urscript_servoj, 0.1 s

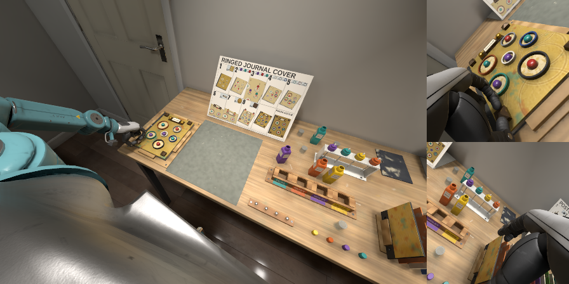R joints 18 53 -3 140 45 -98 39, 400 -304 230, 0 0 -100, 100 0 0, 96, tips 15 -12 123, 21 106 124, 4 106 125. L joints 87 99 -131 90 -48 7 133, 309 589 28, -1 0 -100, -100 -3 1, 7, tips 19 -31 107, 21 -61 109, 6 -45 63. Torso joints 349. Base. Head 34 51. Camera 117 43 598, 52 35 -78, 56 -83 0
servoj([0.3207, 0.9168, -0.0513, 2.4351, 0.7895, -1.7074, 0.6803]) # right
rq_move(0) # right
set_thumb([0.015, -0.012, 0.123]) # right
set_index([0.021, 0.106, 0.124]) # right
set_middle([0.004, 0.106, 0.125]) # right
servoj([1.5257, 1.7208, -2.2798, 1.5756, -0.8299, 0.1174, 2.3231]) # left
rq_move(237) # left
set_thumb([0.019, -0.031, 0.107]) # left
set_index([0.021, -0.061, 0.109]) # left
set_middle([0.006, -0.045, 0.063]) # left
set_torso([0.349])
set_base([0.000, 0.000, 0.0000])
set_head([0.5944, 0.8893])

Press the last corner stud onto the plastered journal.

servoj([0.3283, 0.9144, -0.0589, 2.4321, 0.7876, -1.7102, 0.6810]) # right
servoj([1.6219, 1.7120, -2.3780, 1.5551, -0.7652, 0.1205, 2.2524]) # left
rq_move(255) # left
set_thumb([0.020, -0.047, 0.097]) # left
set_index([0.021, -0.045, 0.099]) # left
set_middle([0.006, -0.045, 0.064]) # left
set_base([0.000, 0.000, -0.0001])
